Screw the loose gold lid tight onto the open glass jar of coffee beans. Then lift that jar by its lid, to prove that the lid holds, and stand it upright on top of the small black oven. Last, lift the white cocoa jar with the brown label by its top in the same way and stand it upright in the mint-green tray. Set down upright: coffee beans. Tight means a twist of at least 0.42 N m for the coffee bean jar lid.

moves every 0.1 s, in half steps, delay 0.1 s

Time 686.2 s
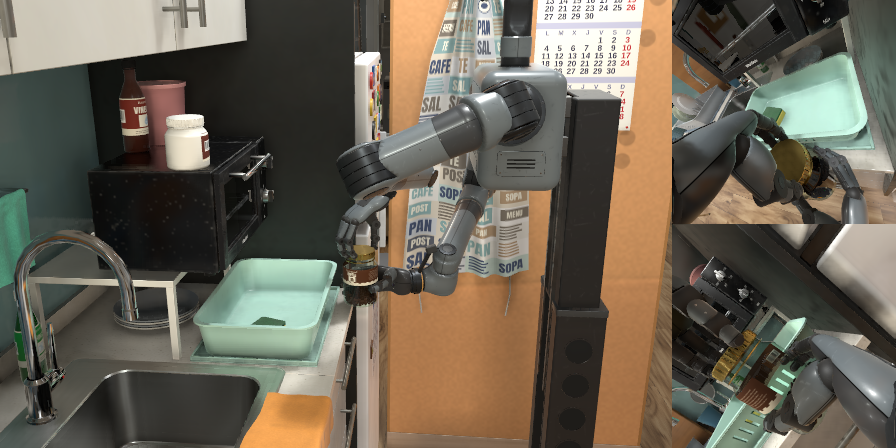C516 R512651631431498428428505569074t514503624i528592625m506594625r483594621e599608714 L513628632507600502589493546062t516489624i527412625m506410625r484418621e513565556

hold
R500496500500498502500 L502504500500516498500
R498496500500494502500 L502504500500532498500
R498496498500490500500 L502504498500548498500t506458489
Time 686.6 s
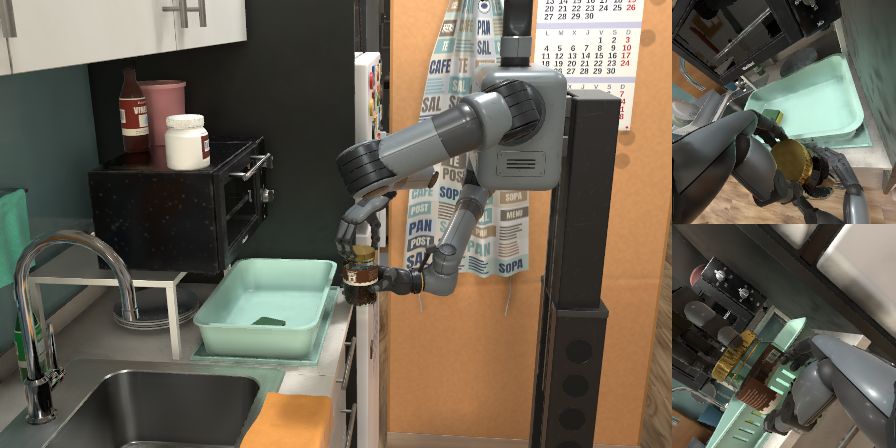C516 R512651631432498427427504568074t514503624i528592625m506594625r483594621e598607714 L513628632507600501593493536062t516489624i527412625m506410625r484418621e512563554

R500496500500488500500 L504504498502562498500e499458460
R500496500500488502500 L504504498502568498500
R498496500502488502500 L504504498500570498500e507456451
R498496500502488502500 L504504498500570498500
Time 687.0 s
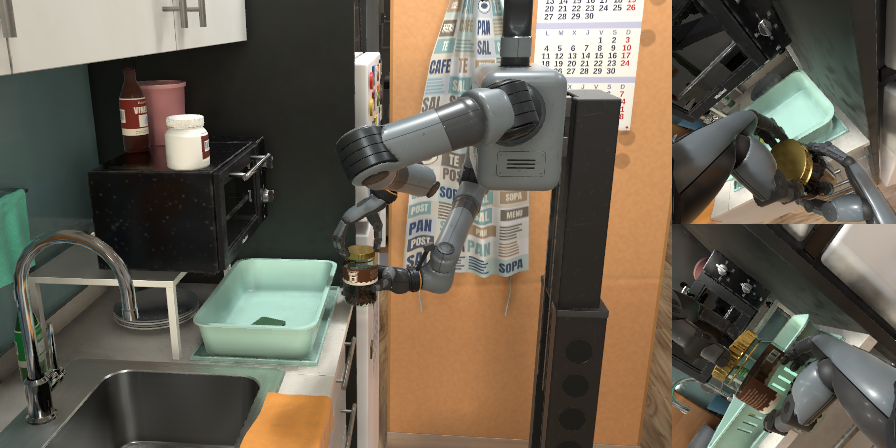C516 R512651631439498421421505561074t514503624i528592625m506594625r483594621e596606718 L513628632506600498599493489062t517490624i527412625m506410625r484418621e513554545

R498498500500488502500 L502504498500570498500e513456452
R498498500502486502500 L502506496500570498500
R498496502502486500500 L502504496500570498500e516456460
R498496502502488500500 L502504496500570498500
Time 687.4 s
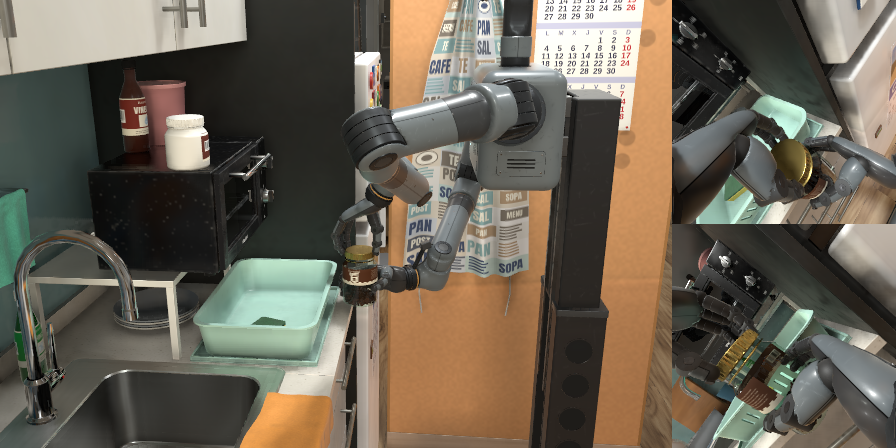C516 R512651631447498415416505553074t514503624i528592625m506594625r483594621e594603721 L513629632504600495580494441062t518490624i527412625m506410625r484418621e516545536

R498498502502488502500 L502504496500570498500
R498498500500486502500 L502506496500570498500e507454489
R498498502500486500500 L500506496500570498500
R498496502502488500500 L500504496500570498500
